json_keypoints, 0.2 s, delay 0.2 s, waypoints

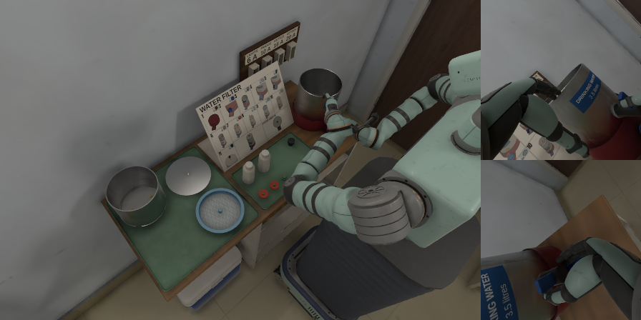R 395 -287 896, 100 1 0, 0 -51 -86, 46, tips 9 9 104, 18 68 105, 4 68 106. L 427 -196 991, 43 -35 -83, -64 53 -55, 81, tips 13 11 103, 18 -89 104, 4 -90 105. Base. Camera 37 614 1870, 41 -37 -83, -66 -75 0
{"right": {"points": [275.4, -287.5, 895.7, 395.3, -269.7, 924.5, 395.6, -303.6, 867.2], "thumb": [9.2, 8.7, 104.2], "index": [17.6, 67.6, 105.4], "middle": [4.0, 68.1, 105.6]}, "left": {"points": [375.3, -154.4, 1090.6, 394.5, -169.3, 962.7, 458.8, -223.1, 1018.3], "thumb": [12.6, 10.9, 103.0], "index": [17.7, -88.8, 103.9], "middle": [3.6, -89.8, 105.0]}, "base": [0.0, 0.0, 0.000]}

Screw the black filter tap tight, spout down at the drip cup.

{"right": {"points": [275.5, -287.4, 896.5, 395.5, -275.2, 918.4, 395.5, -297.9, 873.9], "thumb": [13.5, 17.0, 103.6], "index": [17.6, 62.6, 104.4], "middle": [2.9, 64.2, 104.6]}, "left": {"points": [377.5, -154.5, 1090.5, 394.8, -169.7, 962.5, 459.4, -224.1, 1017.2], "thumb": [12.0, 11.3, 103.1], "middle": [3.4, -87.2, 105.5]}, "base": [0.1, -0.6, 0.000]}
